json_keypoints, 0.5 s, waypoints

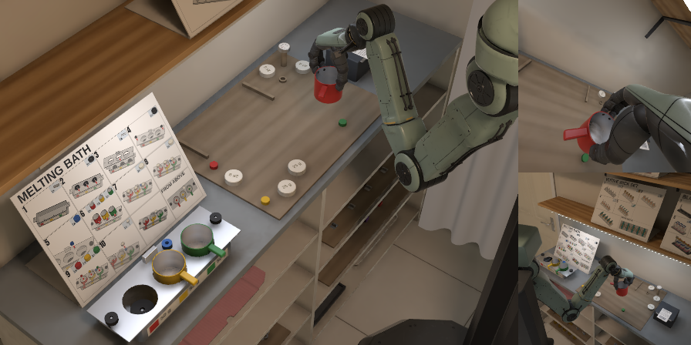R 365 -437 192, -1 -1 -100, 58 -81 1, 65, tips 20 14 149, 31 98 150, 8 98 150, -14 51 67. Base. Camera 479 1080 1422, 3 -69 -72, -100 -4 0
{"arm": {"points": [365.6, -435.5, 312.0, 340.3, -402.1, 191.8, 389.7, -471.4, 192.3], "thumb": [19.7, 14.1, 148.6], "index": [31.3, 98.2, 149.9], "middle": [7.8, 98.4, 149.6], "ring": [-13.5, 51.3, 67.4]}, "base": [0.0, 0.0, 0.000]}

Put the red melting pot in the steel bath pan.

{"arm": {"points": [476.3, -271.9, 311.9, 447.6, -252.0, 191.9, 505.1, -292.2, 192.0], "thumb": [21.7, 43.3, 143.6], "index": [30.0, 82.7, 148.0], "middle": [8.2, 84.0, 146.8], "ring": [-13.5, 51.4, 67.2]}}
